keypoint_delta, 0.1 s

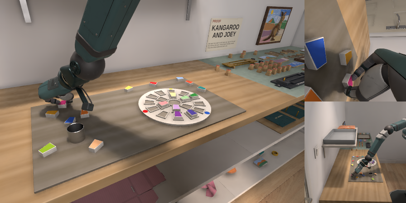R -278 294 518, -12 75 65, -99 -2 -16, 8, tips 15 30 124, 15 61 126, 7 43 74. Base. Camera 318, 2 48 88, 100 -4 0

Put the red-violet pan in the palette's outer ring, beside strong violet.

R489486519513528460528528469t501507499i501494498m500500497 B500500500
